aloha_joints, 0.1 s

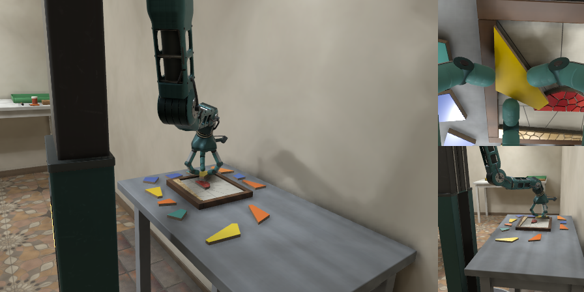R joints -48 5 81 17 -48 153, 326 305 834, 0 0 -100, -39 -92 0, 35, tips 0 -26 137, 23 13 136, -22 13 136. Torso joints 823. Base. Camera -176 -701 1230, 47 84 -25, 88 -48 4
[-0.830, 0.087, 1.405, 0.296, -0.841, 2.674, 0.24, 0.000, -0.026, 0.137, 0.023, 0.013, 0.136, -0.022, 0.013, 0.136, 0.823, 0.000, 0.000, 0.000]

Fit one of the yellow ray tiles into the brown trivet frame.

[-0.822, 0.088, 1.386, 0.329, -0.827, 2.632, 0.13, 0.000, -0.025, 0.136, 0.018, 0.010, 0.134, -0.018, 0.012, 0.135, 0.823, 0.000, 0.000, 0.000]
